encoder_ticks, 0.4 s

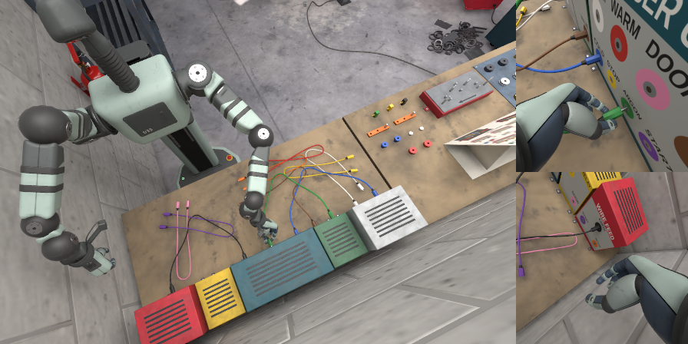R joints 147 -15 -31 100 -32 -36 -3, 494 -283 316, -41 -20 -89, 90 8 -43, 12, tips 12 22 104, 13 56 105, 5 37 63, -8 34 56. L joints 69 27 101 67 63 44 47, 641 200 62, 59 -38 -71, 1 -88 47, 7, tips 13 -26 104, 13 -52 105, 5 -38 53, -8 -36 46. Torso joints 793. Base. Camera 731 197 1092, -35 8 -93, 41 91 -8
3719,1880,1693,3186,1684,1642,2010,12,12,22,104,13,56,105,5,37,63,-8,34,56,2827,2361,3194,2811,2765,2553,2577,7,13,-26,104,13,-52,105,5,-38,53,-8,-36,46,793,0,0,2048

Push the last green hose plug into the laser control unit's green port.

3720,1880,1692,3186,1684,1642,2010,13,12,22,104,12,57,105,5,37,63,-8,34,56,2816,2391,3188,2879,2770,2573,2601,13,13,-22,104,12,-56,105,5,-38,55,-8,-35,49,793,0,0,2048
